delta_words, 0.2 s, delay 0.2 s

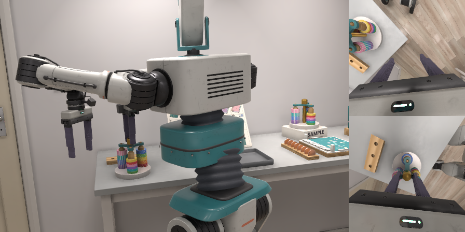R -207 360 1407, 0 100 0, 48 0 -88, 43. L -384 361 1280, 0 100 0, -41 -1 -91, 92. Base. Camera 509, -1 19 98, 100 5 0

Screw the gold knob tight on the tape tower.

R up 1 ccw 24 B500500500
